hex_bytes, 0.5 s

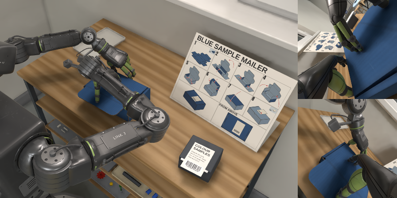R -182 901 884, -2 100 -7, 36 7 93, 96, tips 15 -12 123, 21 106 124, 4 114 124, -13 107 122, -28 105 102. L -116 938 1026, 29 94 16, -81 15 57, 80, tips 15 1 125, 24 -94 125, 6 -95 125, -10 -40 66, -21 -39 60. Base. Camera 999, 0 73 68, 100 0 0

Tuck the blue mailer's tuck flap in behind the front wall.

8347E087960E80B7D60008008008008008008007FF7B980A8008008008008008008438017E58008008002B2800800800800800800800800800800800800800800800800800800
